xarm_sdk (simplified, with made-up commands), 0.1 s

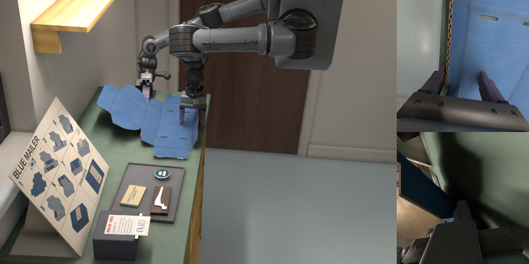R 574 -101 28, -9 88 -47, 6 -47 -88, 0. L 372 0 15, 3 0 -100, 100 0 3, 70. Base. Camera 223 1694 993, 6 -86 -51, -100 -9 3
right.set_servo_cartesian([574.4, -101.0, 27.9, -118.2, -0.2, 6.3])
right.set_gripper_position(0)
left.set_servo_cartesian([372.2, -0.1, 15.0, 178.2, 0.0, 90.0])
left.set_gripper_position(633)
base.move(0.0, 0.0, 0.0)

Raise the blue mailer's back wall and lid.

right.set_servo_cartesian([575.2, -94.1, 40.9, -115.7, -0.1, 8.3])
left.set_servo_cartesian([369.2, -0.2, 6.2, 179.9, 0.1, 89.7])
left.set_gripper_position(635)
base.move(0.0, 0.1, 0.0)
